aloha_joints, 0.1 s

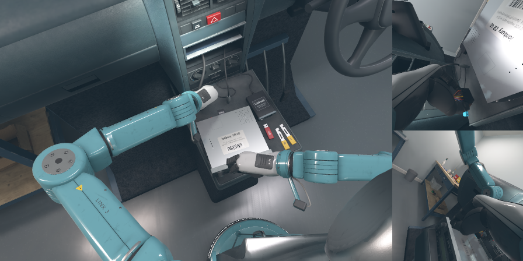R joints 50 21 -74 127 30 -54 21, 325 116 96, 11 39 -91, 26 87 41, 0, tips 14 46 122, 21 50 125, 7 49 125. L joints 90 52 -103 108 42 -40 17, 564 201 56, 36 23 -90, -58 81 -2, 20, tips 14 -17 124, 16 -59 126, 6 -45 62. Torso joints 269. Base. Camera 159 179 804, 38 5 -93, -4 -100 -7
[1.573, 0.900, -1.790, 1.880, 0.726, -0.693, 0.304, 0.20, 0.014, -0.017, 0.124, 0.016, -0.059, 0.126, 0.006, -0.045, 0.062, 0.871, 0.361, -1.283, 2.218, 0.518, -0.936, 0.366, 0.00, 0.014, 0.046, 0.122, 0.021, 0.050, 0.125, 0.007, 0.049, 0.125, 0.269, 0.000, 0.000, 0.000]

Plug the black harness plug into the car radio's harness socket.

[1.681, 0.895, -1.910, 1.811, 1.004, -0.537, 0.023, 0.05, 0.018, -0.055, 0.112, 0.023, -0.025, 0.109, 0.006, -0.045, 0.062, 0.870, 0.362, -1.284, 2.215, 0.517, -0.932, 0.365, 0.00, 0.019, 0.072, 0.109, 0.019, 0.029, 0.115, 0.005, 0.040, 0.119, 0.270, 0.000, 0.000, 0.000]
